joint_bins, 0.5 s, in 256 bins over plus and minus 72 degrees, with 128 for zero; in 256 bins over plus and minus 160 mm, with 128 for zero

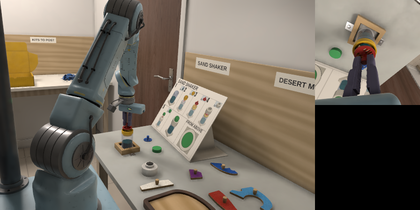R joints -32 34 23 110 -32 47 14, 376 358 125, 0 0 -100, -64 76 0, 10. Torso joints 516. Base. Camera -38 -578 510, 50 82 -28, 86 -50 5

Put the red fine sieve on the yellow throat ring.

127 131 126 129 127 124 130 26 128 128 128 128
